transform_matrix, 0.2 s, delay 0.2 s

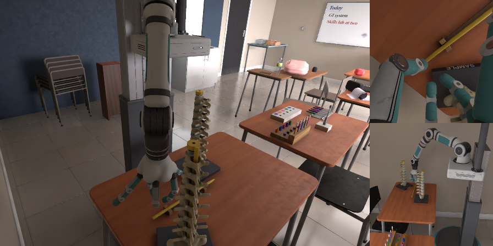R 565 -300 95, -1 0 -100, 100 4 -1, 30, tips 0 -23 146, 110 -36 132, 13 18 146, -14 19 146, -110 -35 132. Base. Camera 985 -530 574, -72 54 -44, 58 81 5
matrix: -0.041 0.999 -0.006 0.565 0.999 0.041 0.003 -0.300 0.003 -0.006 -1.000 0.095; gripper: 0.030; thumb: 0.000 -0.023 0.146; index: 0.110 -0.036 0.132; middle: 0.013 0.018 0.146; ring: -0.014 0.019 0.146; little: -0.110 -0.035 0.132
base: 0.000 0.000 0.000

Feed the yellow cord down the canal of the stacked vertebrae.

matrix: -0.112 0.994 0.001 0.568 0.994 0.112 0.003 -0.305 0.003 0.002 -1.000 0.063; index: 0.114 -0.037 0.128; middle: 0.013 0.019 0.147; ring: -0.014 0.019 0.147; little: -0.113 -0.037 0.129
